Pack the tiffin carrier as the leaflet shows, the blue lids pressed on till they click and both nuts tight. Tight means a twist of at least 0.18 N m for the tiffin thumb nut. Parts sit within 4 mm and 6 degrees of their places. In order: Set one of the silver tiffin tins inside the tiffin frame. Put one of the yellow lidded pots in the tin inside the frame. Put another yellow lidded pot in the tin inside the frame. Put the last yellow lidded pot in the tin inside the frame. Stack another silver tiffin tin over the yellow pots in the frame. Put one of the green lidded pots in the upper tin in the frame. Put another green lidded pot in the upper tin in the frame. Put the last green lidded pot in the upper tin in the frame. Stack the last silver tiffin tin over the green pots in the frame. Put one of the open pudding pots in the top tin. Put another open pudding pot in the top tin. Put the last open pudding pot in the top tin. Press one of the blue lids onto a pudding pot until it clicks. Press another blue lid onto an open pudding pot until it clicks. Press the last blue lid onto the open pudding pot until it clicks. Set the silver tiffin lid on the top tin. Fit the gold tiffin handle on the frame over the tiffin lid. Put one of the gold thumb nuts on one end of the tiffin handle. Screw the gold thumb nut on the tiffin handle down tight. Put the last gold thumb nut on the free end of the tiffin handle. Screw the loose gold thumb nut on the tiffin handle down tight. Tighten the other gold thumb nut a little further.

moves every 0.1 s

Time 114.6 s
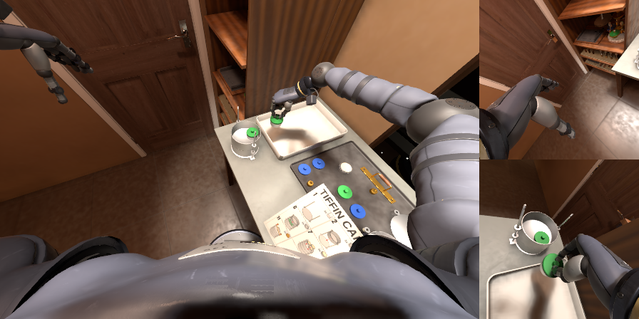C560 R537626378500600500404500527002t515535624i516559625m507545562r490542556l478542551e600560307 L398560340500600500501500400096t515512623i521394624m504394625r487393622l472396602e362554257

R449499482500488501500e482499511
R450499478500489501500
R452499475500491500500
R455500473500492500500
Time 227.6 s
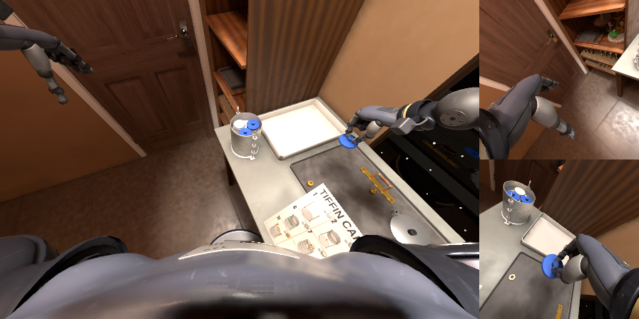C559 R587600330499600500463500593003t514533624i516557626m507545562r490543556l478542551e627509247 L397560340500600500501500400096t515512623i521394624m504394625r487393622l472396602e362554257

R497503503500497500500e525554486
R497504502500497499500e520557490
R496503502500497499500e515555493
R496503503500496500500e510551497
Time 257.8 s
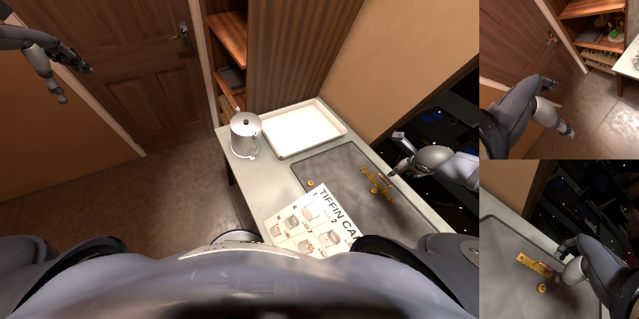C559 R652643318500600499591500541031t515524624i523569625m506570625r490540566l479539559e637549241 L397560340500600500501500400096t515512623i521394624m504394625r487393622l472396602e362554257

R505526494
R501514499
R500504500
hold
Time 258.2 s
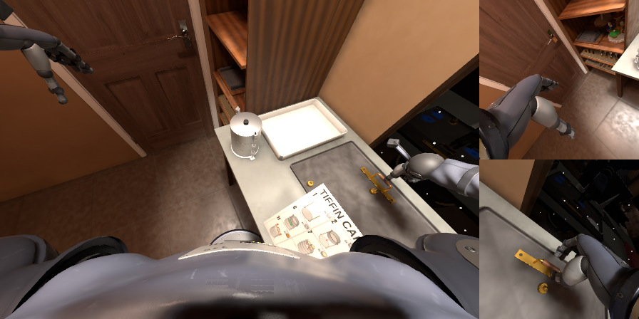C560 R652648318500600500591500541031t515524624i523569625m506570625r490540566l479539559e637551243 L397560340500600500501500400096t515512623i521394624m504394625r487393622l472396602e362554257

R500499499500501500500
R500500500
R500500501500500500500
hold
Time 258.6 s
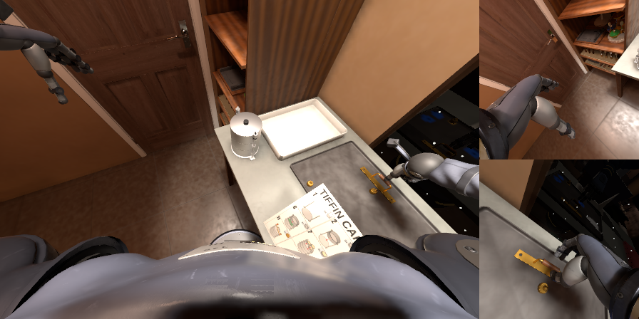C560 R652648318500600499591500541031t515524624i523569625m506570625r490540566l479539559e637551243 L397560340500600500501500400096t515512623i521394624m504394625r487393622l472396602e362554257

hold
R501508500t500504500i500498500m500496500
R502516500500501500500t500505500i500496500m500495500
R501519500m500495500
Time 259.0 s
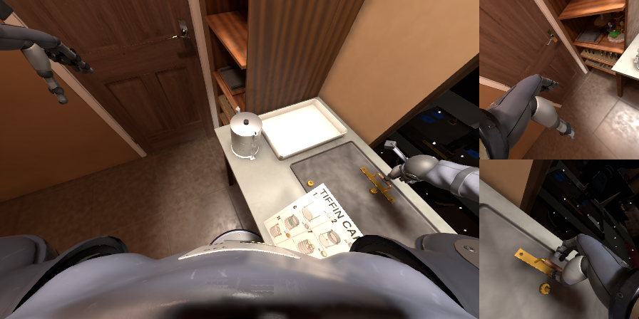C559 R653651318500600500591500541026t515527624i523568625m506567625r490540566l479539559e637553245 L398560340500600500501500400096t515512623i521394624m504394625r487393622l472396602e362554257

R501516500t500505500i500496500m500495500
R500509500t500504500i500496500m500495500
Rt500504500i500496500m500495500
Rt500504500i500496500m500495500
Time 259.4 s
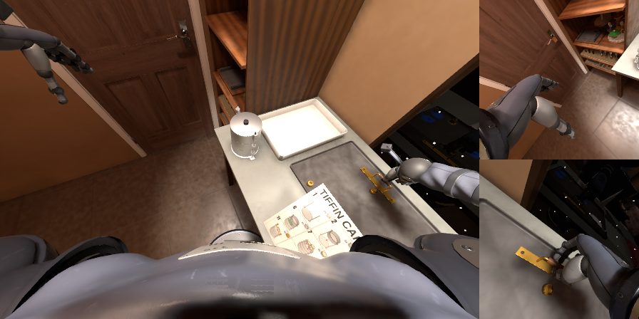C560 R653656318500600500592500540015t515532625i523562625m506560625r490540566l479539559e637555247 L397560340500600500501500400096t515512623i521394624m504394625r487393622l472396602e362554257

Rt500505500i500496500m500495500
Rt500500499i500496500m500497500
Rt500499499i500496500m500500499
Rt500503499i501500500m500498499
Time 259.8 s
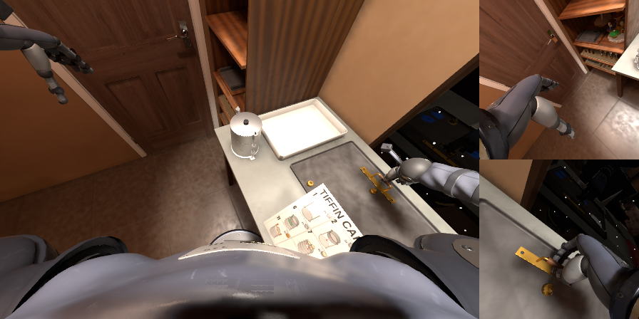C560 R653656318500600499592500540013t515531624i524558626m506559626r490540566l479539559e637555246 L397560340500600500501500400096t515512623i521394624m504394625r487393622l472396602e362554257

Rt501511498i500498499m500495498r500500499
Rt502517496i499496498m500492497r500500497l500500498
Rt502520494i498492497m499490496
Rt502518494r500500497l501500497
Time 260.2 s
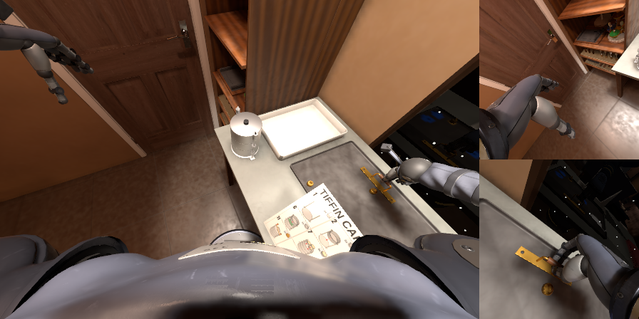C560 R653656318500600500592500540009t515534624i523559625m506558626r490540563l479539557e637555247 L398560340500600500501500400096t515512623i521394624m504394625r487393622l472396602e362554257

Rr500500497
Rr500500497l501501498
Rr500500497l500500498
hold
Rr500500497l500500498
hold
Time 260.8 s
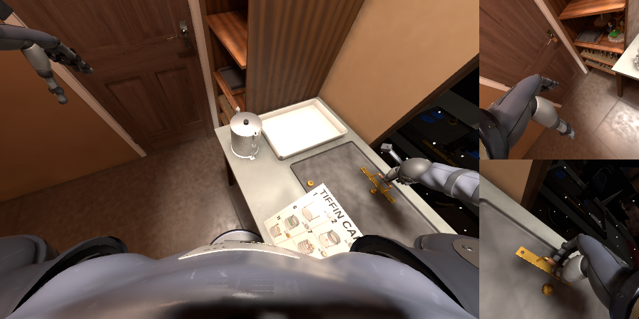C560 R653656318500600499592500540009t515534624i523558625m506558626r491540559l479539554e637555247 L398560340500600500501500400096t515512623i521394624m504394625r487393622l472396602e362554257

R500498500
R500488500r499501498l500501498
R500476501
R495462505
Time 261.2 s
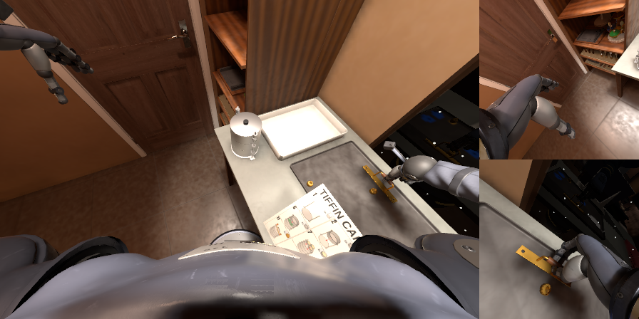C560 R653651318500600499592500540009t515534624i523559625m506558626r490541557l479540552e637553244 L397560340500600500501500400096t515512623i521394624m504394625r487393622l472396602e362554257

R489453511t501518494r500502499l500501499
R481454519
R474460526500500500500
R468467531
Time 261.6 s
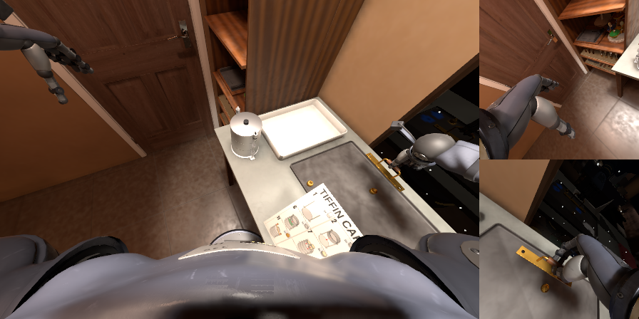C559 R645633325500600500592500540009t515534625i523559625m506558626r490542556l478541551e637550243 L398560340500600500501500400096t515512623i521394624m504394625r487393622l472396602e362554257

R466471533
R463475533
R461477532500499500500
R460478532
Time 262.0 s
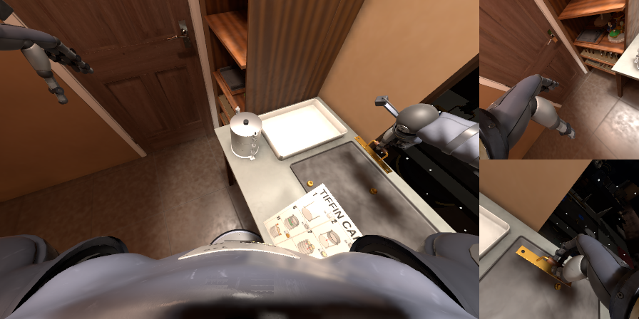C560 R630622339500600500591500540009t515534625i523559625m506558626r490542556l478541551e635556255 L397560340500600500501500400096t515512623i521394624m504394625r487393622l472396602e362554257

R459480531
R457482530e486510540
R456484529
R454484528500499500500
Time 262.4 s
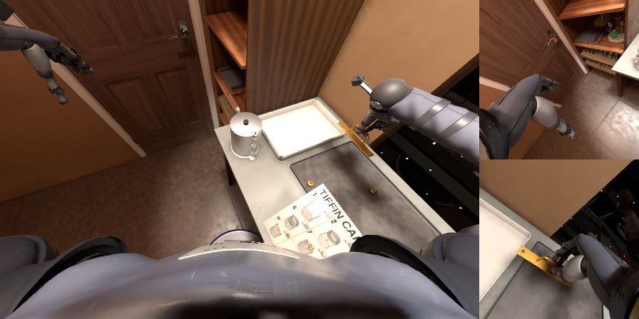C560 R612614352500600500591500541009t515534625i523559625m506558626r490542556l478541551e629562271 L397560340500600500501500400096t515512623i521394624m504394625r487393622l472396602e362554257

R453486526
R452487524
R451488522500499500500e472504539
R450488520e470500538
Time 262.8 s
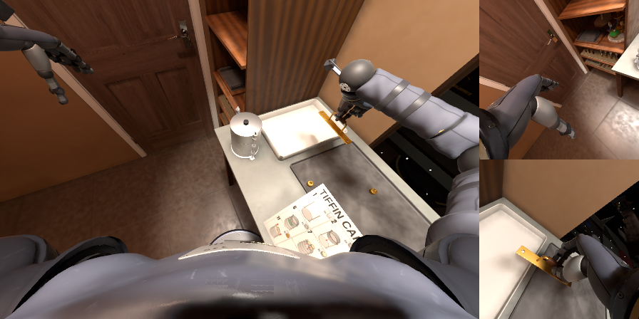C560 R591608363500600500591500542009t515534625i523559625m506558626r490542556l478541551e618565289 L397560340500600500501500400096t515512623i521394624m504394625r487393622l472396602e362554257

R449489518
R448491516500499500500
R447492514e465496531
R446492512e465484530
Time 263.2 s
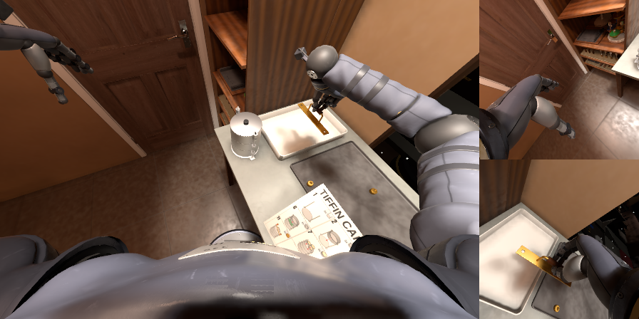C560 R569605370500600500590500543009t515534625i523559625m506558626r490542556l478541551e604564303 L397560340500600500501500400096t515512623i521394624m504394625r487393622l472396602e362554257

R446492510500499501500e465475528
R445493507e464472525
R445494505500499500500e460472523
R445495502e458472520
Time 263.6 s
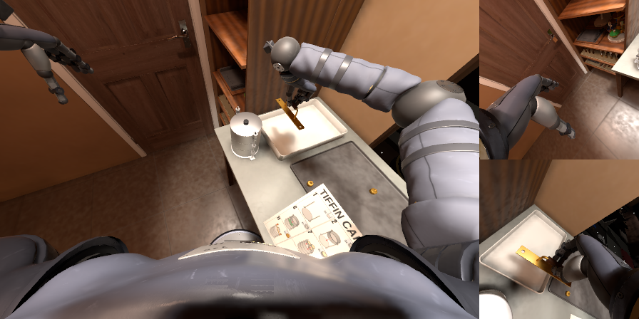C560 R546602373500600500590500544009t515534625i523559625m506558626r490542556l478541551e588553314 L397560340500600500501500400096t515512623i521394624m504394625r487393622l472396602e362554257

R445495500e455471516
R445496498t500517494r500501500e453474513
R446496496e452481510
R448497494500499501500e455492507
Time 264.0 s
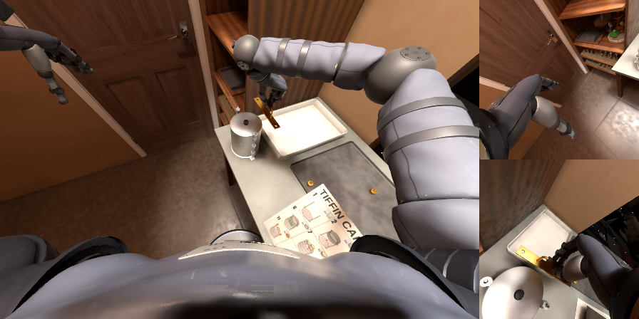C560 R522601373501600500590500544009t515534624i523558625m506558626r490543556l478541551e568543320 L398560340500600500501500400096t515512623i521394624m504394625r487393622l472396602e362554257

R452498493e459497504
R463499494
R475498496
R488499497
